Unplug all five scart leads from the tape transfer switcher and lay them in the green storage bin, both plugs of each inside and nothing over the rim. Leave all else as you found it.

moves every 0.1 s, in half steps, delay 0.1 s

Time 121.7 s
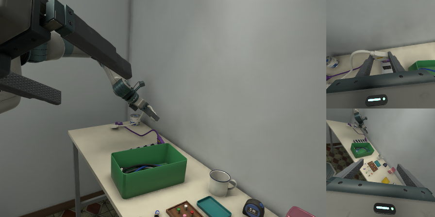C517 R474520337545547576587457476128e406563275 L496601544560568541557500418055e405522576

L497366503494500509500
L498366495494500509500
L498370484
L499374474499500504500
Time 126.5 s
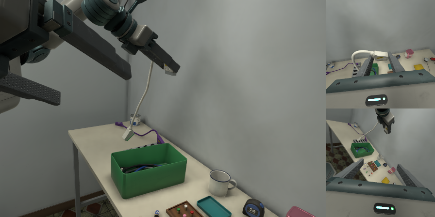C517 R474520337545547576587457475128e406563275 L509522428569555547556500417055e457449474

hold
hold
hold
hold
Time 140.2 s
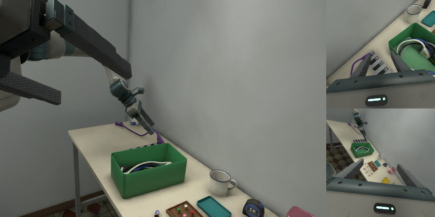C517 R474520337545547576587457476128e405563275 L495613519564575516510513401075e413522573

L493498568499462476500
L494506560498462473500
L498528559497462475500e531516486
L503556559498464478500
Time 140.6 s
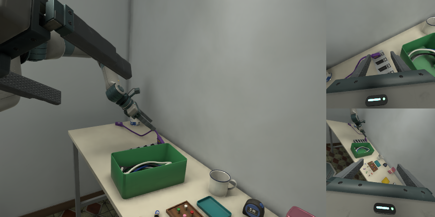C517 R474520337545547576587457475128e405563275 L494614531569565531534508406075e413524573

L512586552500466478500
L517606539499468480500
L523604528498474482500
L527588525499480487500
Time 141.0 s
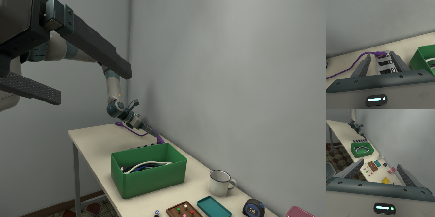C517 R475520337545548576587457475128e405563275 L497629538570558543550503414075e423531568

L535566527
L540552531499494497500
L540540531500498500500
L535532527e523512481
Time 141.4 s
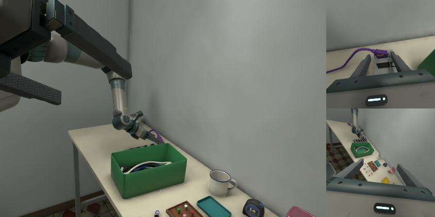C517 R474520337545548576587457475128e405563275 L505642544569554547557500418075e432540560

L523518518
hold
hold
L496496499500500500460
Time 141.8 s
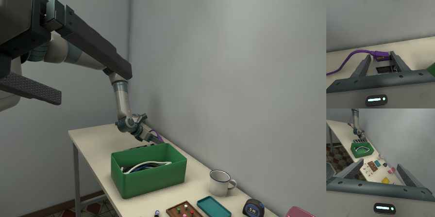C517 R475520337545547576587457475128e405563275 L508645547569555547557500417075e433541559

L498496499500500500460
L497498501500500500460
L497498503500498500490
L497496503500498500490
L495490502500498500490
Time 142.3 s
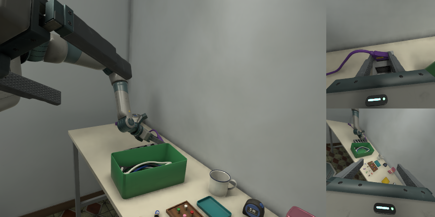C517 R474520337545547576587457475128e405563275 L508645546569555547556500417055e434541559

L495484502
L493476502
L493468502503500499500
L493458502
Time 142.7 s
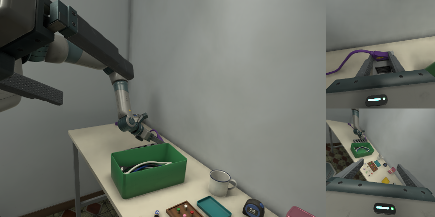C517 R475521338544548576587458476128e405563275 L508645546568557546556500417055e433540560

L493454502
L493460502
hold
hold
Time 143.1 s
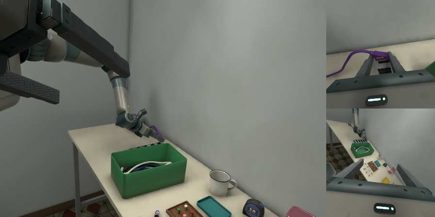C517 R474520337545547576587457476128e405563275 L507638546569555547557500418055e431537561

L503502499
hold
L496496499
hold
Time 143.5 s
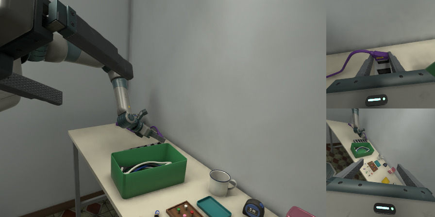C517 R475520337545548576587458475128e405563275 L508639546569555547556500417055e431538561

L496494499
L496494499
L496496499
hold
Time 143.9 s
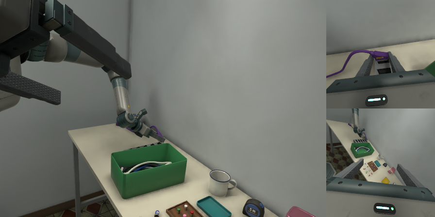C517 R474520337545547576587457475128e405563275 L507638546569555547556500417055e431537561

hold
L497484501e493498508
L497470503499500504500
L498452506496500505500
L497442507495500507500
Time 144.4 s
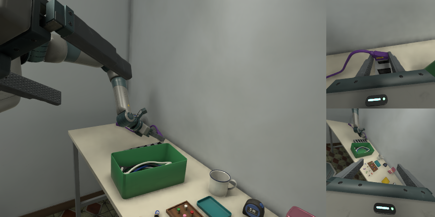C517 R475521337544548576587457476128e406563275 L507636546568556547557500417055e428535564

L497438507495500507500
L497432507495500507500
L496416509495500507500
L497398514494500509500
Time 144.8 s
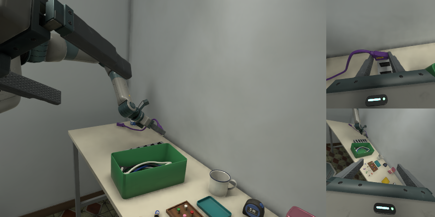C517 R474520337545547576587457476128e406563275 L507625548566560545557500418055e421528569

L496382516494500510500
L495372517491500512500
L494370515491500512500
L495370513491500512500
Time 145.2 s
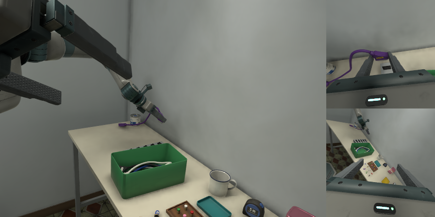C517 R474520337545547576587457476128e406563275 L506605551562567542557500418055e407521575

L496370505494500510500
L497370497494500509500
L499372487497500507500
L498376478498500506500
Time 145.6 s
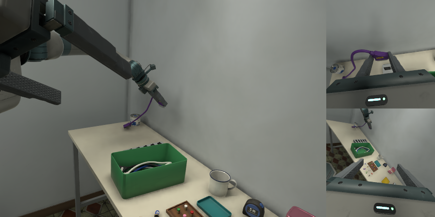C517 R474520337545547576587457475128e406563275 L506582551557572539556500417055e401518577

L499382465
L498388456
L499394444
Re502502501 L497398430e565468478
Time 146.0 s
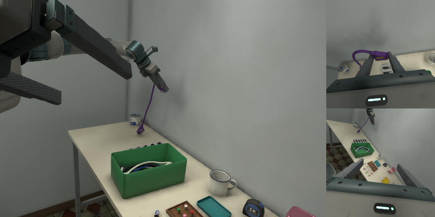C517 R475520338545547576587457476128e406563275 L506562545556574538556500417055e405515576

L498402418
L501404406503500497500
L501410395506500496500
L500420390507500494500
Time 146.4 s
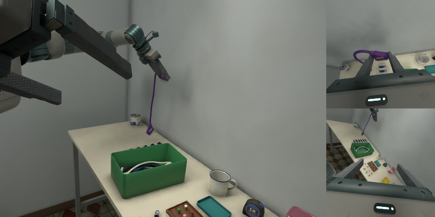C517 R475520338545548576587457475128e406563275 L506547533557573538556500417055e414510572

L502428387506500491500
L500434384505500493500
L501440382505500493500e598432420
L500444380505500493500e586406411
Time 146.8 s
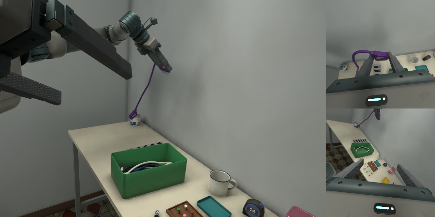C517 R475520337545548576587457475128e406563275 L507533511560569541556500417055e436499559

L500448380505500493500e573386402
L499454377505500493500e561374393
L500462375505500493500e553372381
L500470373505500493500e543370369
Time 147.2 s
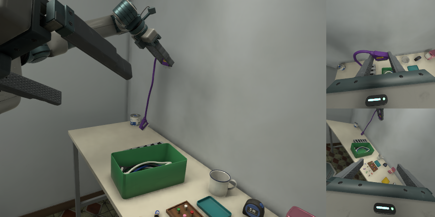C517 R475520337545548576587457475128e406563275 L507524489563565543556500417055e447478541

L500478373505500493500e533372356
L500484373504502495500e527390349
L499490371504502495500e526410347
L499494373504502495500e524432346
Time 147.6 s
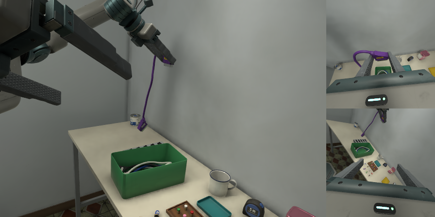C517 R474520337545547576587457475128e406563275 L508521467566561545556500417055e452457515

L500498380505500493500e525456355
L500502390e525480370
L499504403502502494500
L500502418
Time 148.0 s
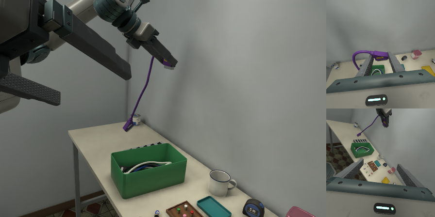C517 R474521337545547576587457475128e406563275 L508521445567557547557500418055e456451491

L499502431501502496500e506490414
L498502439503500497500e494480416
L498500450e491480425
L496500460
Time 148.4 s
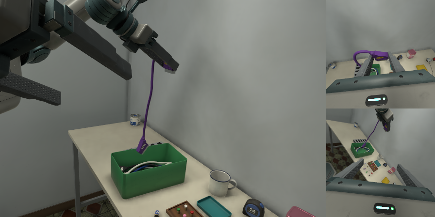C517 R474520337545547576587457475128e406563275 L509522432569555547556500417055e456448476

L498498478501502498500
hold
hold
hold
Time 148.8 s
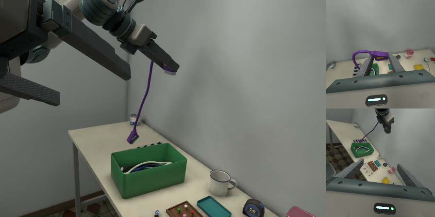C517 R474521337545547576587457475128e406563275 L509522428570554547556500417055e456448473

hold
hold
hold
L499500504
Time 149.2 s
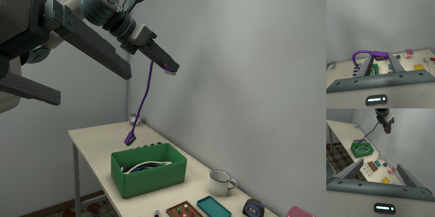C517 R474520337545547576587457475128e406563275 L509522428570554547556500417055e456448473

L502500507
hold
hold
hold
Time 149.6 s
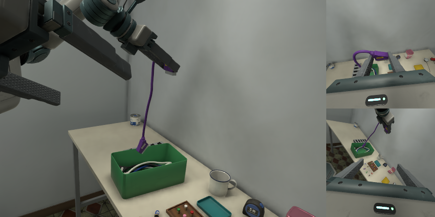C517 R474520337545547576587457475128e406563275 L509522428570554547556500417055e456448474

hold
hold
hold
hold
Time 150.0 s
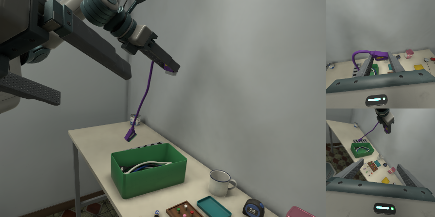C517 R474520337545547576587457475128e406563275 L509522428570554547556500417055e456448474

hold
hold
hold
hold
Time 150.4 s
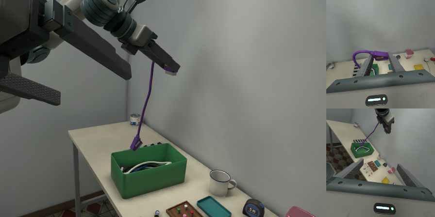C517 R474520337545547576587457475128e406563275 L509522428570554547556500417055e456448474

hold
hold
hold
hold
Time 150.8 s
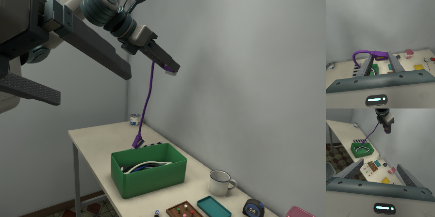C517 R474520337545547576587457475128e406563275 L509522428570554547556500417055e456448474

hold
hold
hold
hold
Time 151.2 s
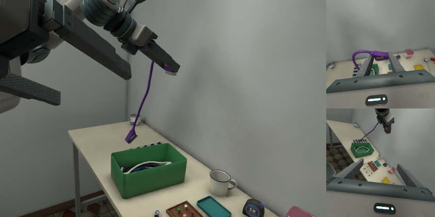C517 R474520337545547576587457475128e406563275 L509522428570554547556500417055e456448474

hold
hold
hold
hold
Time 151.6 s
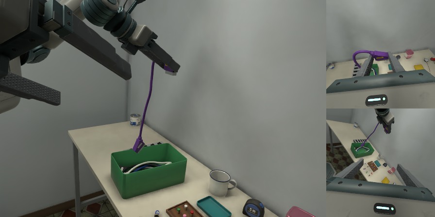C517 R474520337545547576587457475128e406563275 L509522428570554547556500417055e456448474

hold
hold
hold
hold
